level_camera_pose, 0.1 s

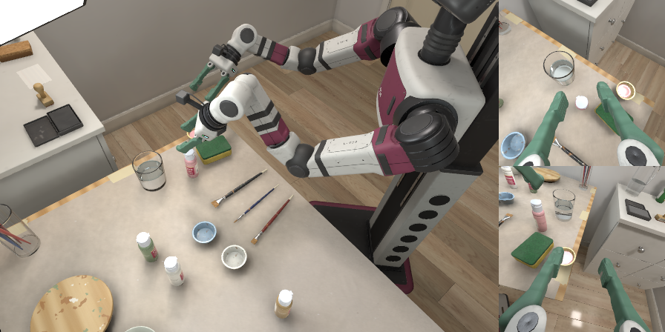R -136 690 846, -62 53 -58, -68 1 73, 60. L -158 661 624, -63 76 19, 8 -19 98, 50. Camera 819, 1 78 63, 100 -1 0
R466672461438553442432501573060 L460665406437576519508481598050

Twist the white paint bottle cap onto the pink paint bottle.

R466673461 L460664406433571520507479598050
